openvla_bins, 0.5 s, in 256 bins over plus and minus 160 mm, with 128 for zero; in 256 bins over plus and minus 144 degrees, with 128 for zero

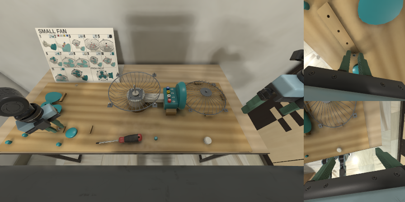R 351 27 334, 0 57 82, 100 2 -1, 110. L -434 123 498, 0 58 81, 70 -58 42, 20. Base. Head 0 55. Camera 513, 0 -58 -82

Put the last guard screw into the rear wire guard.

128 128 128 128 128 128 255 128 128 128 128 128 128 1 128 128 128 128 128
